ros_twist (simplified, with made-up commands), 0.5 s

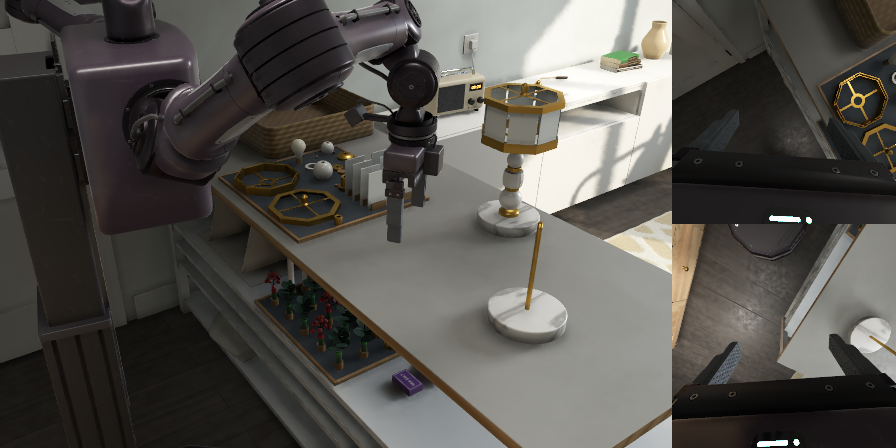R 382 -278 1121, 0 0 -100, 69 72 0, 110. L 163 743 1067, 13 31 -94, 93 -38 0, 110. Base. Camera -46 -1066 1594, 33 82 -48, 93 -37 -1

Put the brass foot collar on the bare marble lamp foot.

right_twist: {linear: {x: 0.000, y: 0.002, z: 0.001}, angular: {x: 0.00, y: 0.00, z: 0.00}}
right_gripper: {position: 0.110}
left_twist: {linear: {x: 0.000, y: 0.002, z: -0.001}, angular: {x: 0.00, y: 0.00, z: 0.00}}
left_gripper: {position: 0.110}
cmd_vel: {linear: {x: 0.024, y: 0.156}, angular: {z: -0.582}}
